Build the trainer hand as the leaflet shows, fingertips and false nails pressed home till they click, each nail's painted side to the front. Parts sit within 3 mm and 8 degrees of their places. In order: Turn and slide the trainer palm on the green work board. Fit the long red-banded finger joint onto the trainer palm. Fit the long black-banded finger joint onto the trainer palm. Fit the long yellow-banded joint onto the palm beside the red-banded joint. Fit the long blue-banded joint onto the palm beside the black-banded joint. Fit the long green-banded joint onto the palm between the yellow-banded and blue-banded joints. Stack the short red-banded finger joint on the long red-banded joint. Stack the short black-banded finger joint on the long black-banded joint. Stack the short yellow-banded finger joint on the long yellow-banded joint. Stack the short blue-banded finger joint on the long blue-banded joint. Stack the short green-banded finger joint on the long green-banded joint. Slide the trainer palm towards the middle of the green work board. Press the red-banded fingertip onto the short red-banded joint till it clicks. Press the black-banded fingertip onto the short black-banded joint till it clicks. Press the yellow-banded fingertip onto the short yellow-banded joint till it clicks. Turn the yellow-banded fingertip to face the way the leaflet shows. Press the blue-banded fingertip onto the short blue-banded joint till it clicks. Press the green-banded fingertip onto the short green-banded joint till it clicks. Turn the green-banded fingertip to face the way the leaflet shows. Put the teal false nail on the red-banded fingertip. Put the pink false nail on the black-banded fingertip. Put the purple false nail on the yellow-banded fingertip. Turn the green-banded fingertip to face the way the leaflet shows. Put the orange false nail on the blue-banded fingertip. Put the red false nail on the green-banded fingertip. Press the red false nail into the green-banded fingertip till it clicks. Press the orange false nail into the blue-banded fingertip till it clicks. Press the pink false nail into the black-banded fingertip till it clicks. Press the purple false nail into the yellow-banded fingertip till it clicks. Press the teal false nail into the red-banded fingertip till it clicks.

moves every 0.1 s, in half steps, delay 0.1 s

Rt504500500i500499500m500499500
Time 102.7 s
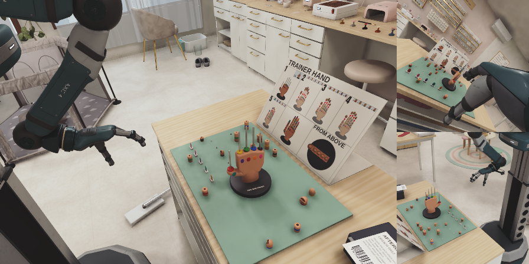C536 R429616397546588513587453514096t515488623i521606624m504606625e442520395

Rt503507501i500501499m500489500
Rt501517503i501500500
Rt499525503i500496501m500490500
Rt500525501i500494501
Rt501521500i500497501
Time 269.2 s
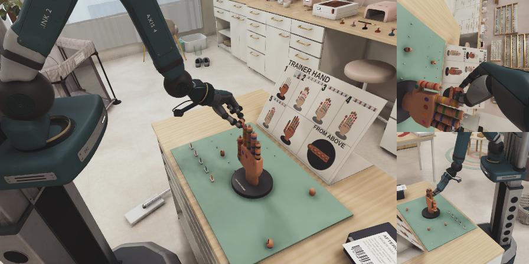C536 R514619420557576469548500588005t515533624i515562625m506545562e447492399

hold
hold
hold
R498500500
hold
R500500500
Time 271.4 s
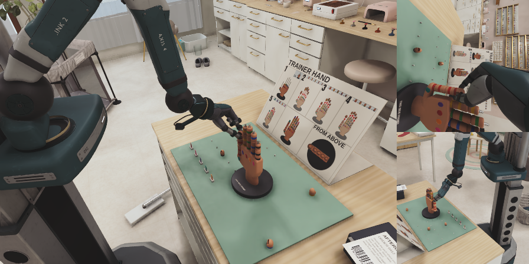C536 R513627420557576470547500588004t512534624i515561625m506545563e453499402

R504496498505508512500t509523491i504480492
R506494497512516519500t508520492i503482493
R508494497516524525500t507519493i503483494
R508496497521530528500t505518494i502484494
R508496499523534528500t504517494
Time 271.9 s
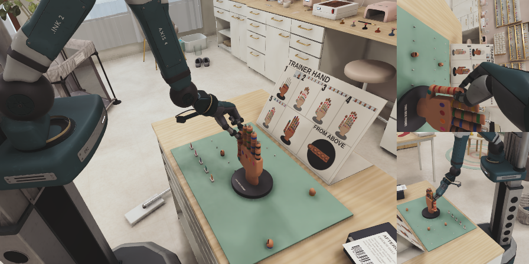C536 R513626420541586471559500581004t516534624i516562625m506545563e451495399

R506498497524536526500t503516494i502485495
R506498497524536524500i502486495
R504498498520530518500t503516495
R502500498513522511500
R502500500509512505500
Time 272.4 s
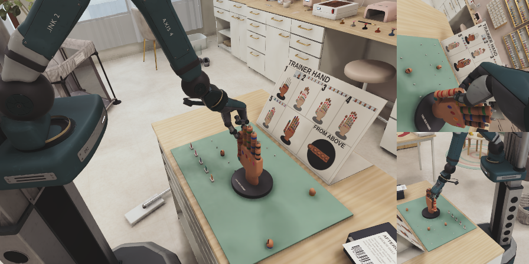C536 R513626419515597480580500560005t516534624i516562625m506545563e450494398

R500500500
Ri502486496
hold
Rt503512497i501490497
Rt501504499i501496499
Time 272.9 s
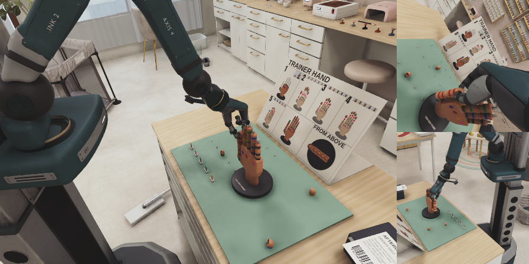C536 R513626419513597482582500557004t516534624i516562625m506545563e450494397

Rt500499500i500501500
Rt500497500i500503500
Rt500495500i500504500
hold
Rt500495500m500500501
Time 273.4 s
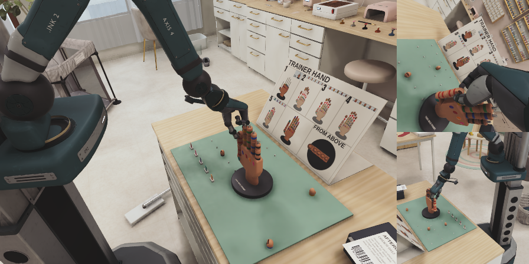C536 R513626419513597482582500557010t515530624i516566625m506545563e450494397

Rm500499505
Rm500498507
Rm500499508
hold
Rm500501503
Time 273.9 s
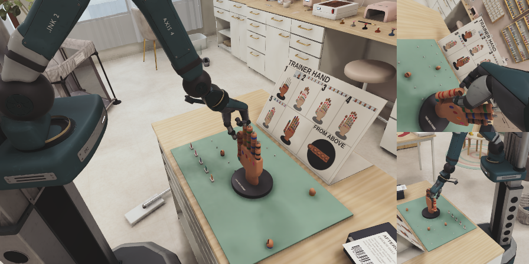C536 R513626420513597482582500557014t515526624i516567625m507543571e450494397

Ri499501500m500500502
Rm500500502
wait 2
R498480502t500501500i500499500
R498462504502502502500
R493460509504504502500
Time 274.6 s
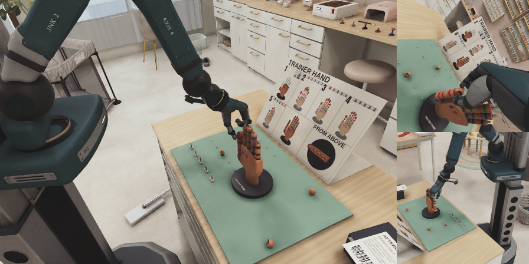C536 R513623420513598482582500557014t515526624i515568625m507543574e447491397

R489474515508508503500i500499500
R488494519510508505500
R486514523510510505500
R481542530515514507500
R477566538519516508500
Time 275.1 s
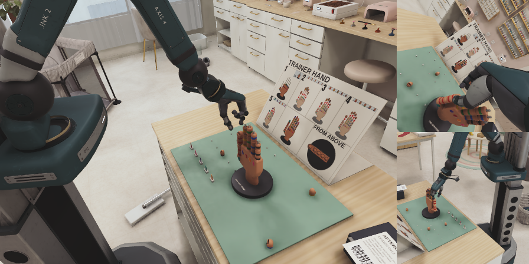C536 R510621425508599489586498551013t515527624i515567626m507543574e447491399

R474582544521518510500
R472588545521518510500
R472590543519518510500
R473586541519518508500
R477572534517514507500
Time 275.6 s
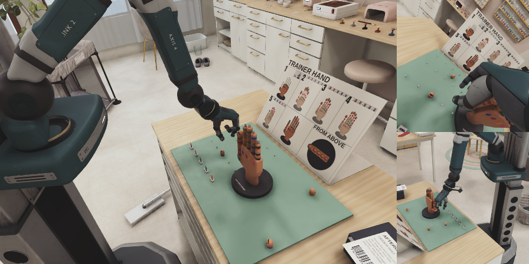C536 R503643436499600506593499536013t515527624i515567626m507543574e458508410

R482556526512510505500
R489530513506506503500
R496510504
hold
hold
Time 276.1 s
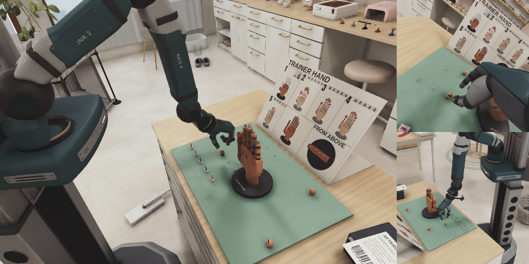C536 R500653441496599513596500529013t515527624i515567626m507543574e460515413

hold
R499522508500498500500
R497544514500496500500
R499554512
R501548506
R500530500
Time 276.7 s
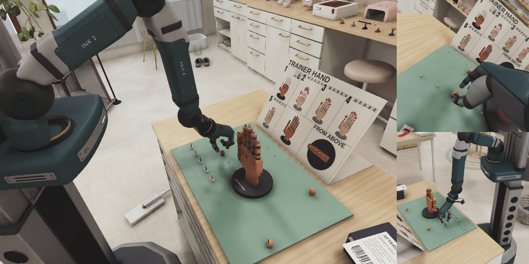C536 R500661443496599513595500531013t515527624i515567626m507543574e464524417

hold
R500500500
hold
hold
Rt499505500i500495500
hold
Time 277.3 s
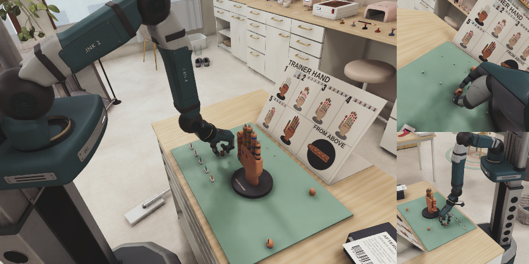C536 R500664443496599513595500531012t515528624i515566626m507543574e464525417

Rt500505500i500494500
Rt500505500i500494500
Ri501494500
Rt500499500i501494500
Rt501504499i501496499
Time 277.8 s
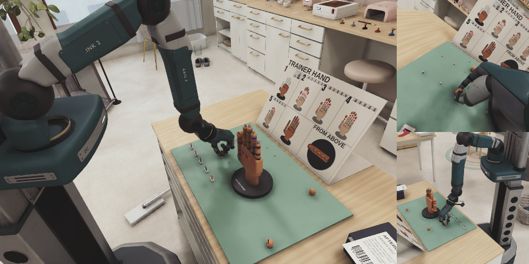C536 R500664443496599513595500531004t515532625i516559626m507543574e464525417

Rt501508497i501493497m500500498
Rt501513496i501491496m500500497
hold
R500488500i502490497m500500497
R500468500m500500497
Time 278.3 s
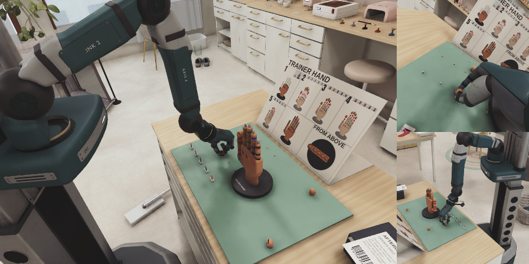C536 R500663443496599513595500531002t515534624i516558625m507544571e464524417

R500442498m500500497
R499416494500502500500
R500402482500504500500t502511497m500500497
R501398468500506500500
R502404452500510500500
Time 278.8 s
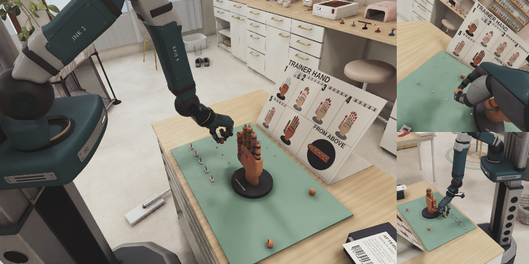C536 R500642439497599514596499529002t515534624i516558626m507544567e455505410

R502412436500514502500m500500497
R503420423500518502500
R505424417500518502500
R508428413498520500500t502510497m500501498
R512430411498520500500
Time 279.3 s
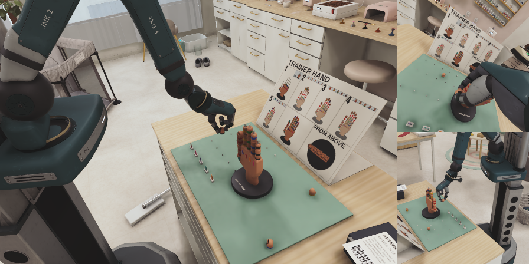C536 R501621421498599514599500514002t515534624i516558626m507544564e443487395

R522432412498522500500
R534436413500522500500
R553450423500520500500
R575470439498516502500
R582488457498512502500
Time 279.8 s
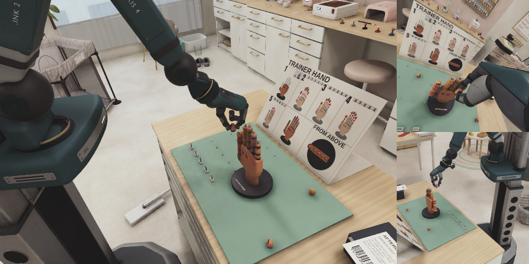C536 R511607402501599514600500496003t515534624i516558626m507545563e435481385

R578500469500508500500
R556512479500506498500
R531528487
R511530493
R504516498
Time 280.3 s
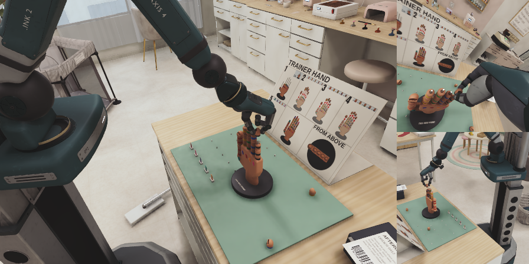C536 R524611397501599514600500491003t515534624i516558626m507545563e444487384

hold
hold
hold
hold
R500506498t504517494i503483493m500500501
R500512498t505526490i505474488
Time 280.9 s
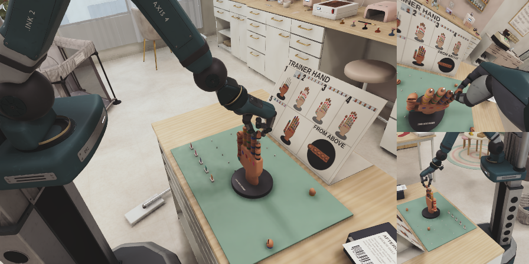C536 R524611397501599514600500491003t515534624i516558626m507545563e445487384

R500516498t504527489i504473487
R500516498t504528488
Rm500500499
R500506500
hold
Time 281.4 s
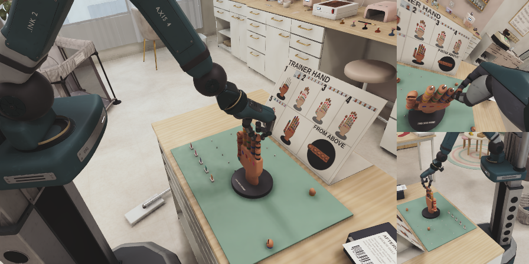C536 R524614397502599514600500491001t516535624i516557625m507545563e447488384

hold
R500510500
R500516500
R502518500
R502520500
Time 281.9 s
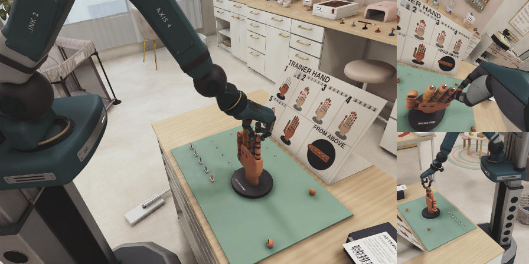C536 R524615397502599514600499491001t516535624i516557625m507545563e447489384

R500520500
hold
hold
R500506502496496502500t503525490i504475488
R500500504492490501500t503522491i504478490
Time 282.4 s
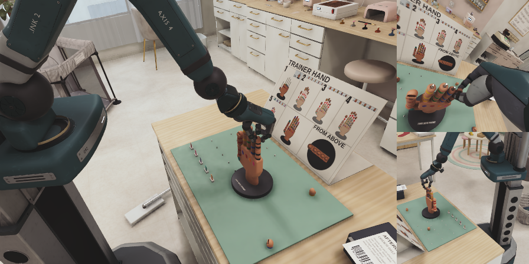C536 R524616397502599514600499492001t516535624i516557625m507545563e448490384

R500498504486480499500t503520492i503480491
R500498504480472500500t502519493i503481492
R501500506476466498500t502518494i503482493
R499500506476464498500t501517494i503483493
R499500506480470498500t500516495
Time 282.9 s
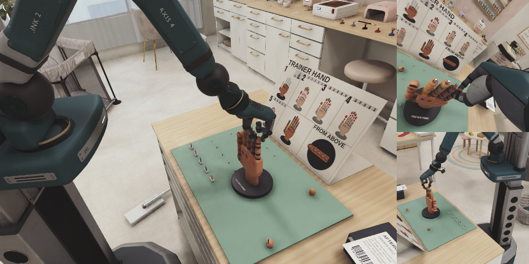C536 R524616397501600498599499514002t517534624i516558625m507545563e447489385

R498500504486478497500t500513496i503486495
R500500502492488497500t499508498i501491497
Rt499510497i502489496
hold
hold
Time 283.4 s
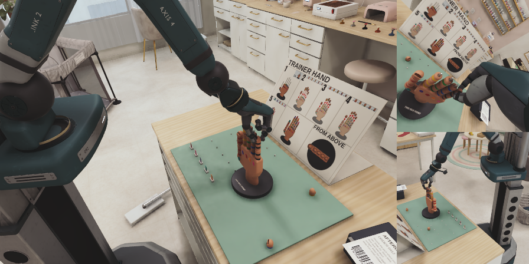C536 R524615397504599489596500527004t517533625i516559626m507545563e447489385

Rt500505499i501495499
Rt500499500i499500500
Rt500498500i500502500
Rt500496500i500504500
Rt499494500i499507500m500500502
Rt498494500i499506500m500497504
Rt499498500m500499507
Rt499500500i500501500m500500504
Rm500500503
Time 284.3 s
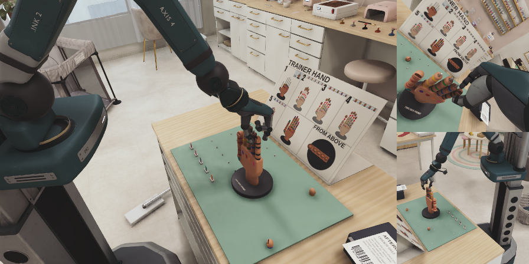C536 R524615397504599489596499527013t516527625i515566626m507543568e447489385

Rm499501504
hold
Rm499501504
Rm500500502
Rm500500502
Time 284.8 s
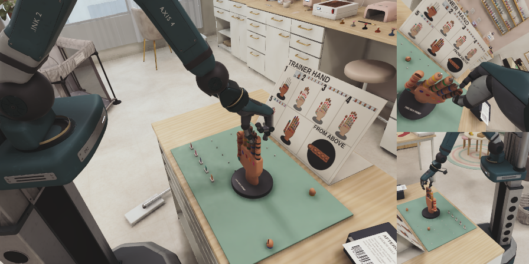C536 R524615397504599489596499527013t516527625i515566626m506544573e447489385

hold
Rt499506500i500493500
hold
Ri501493500
Rt500506500i501493500
Rt500500499i501493500
Rt501505498i501494498
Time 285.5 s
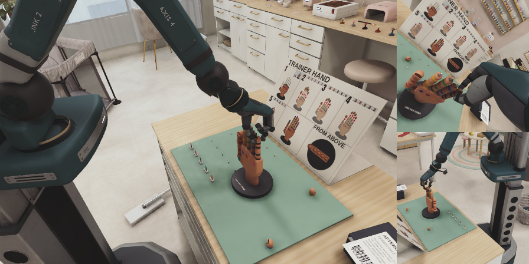C536 R524615397504599489596499527004t515532625i516559627m506544574e447489385

Rt502511496i502489495m500500498
Rt502517495i503485493m500500497
R498500500t502517495i503484494
Rm500500497
R498500502496496500500i502484494m500500497
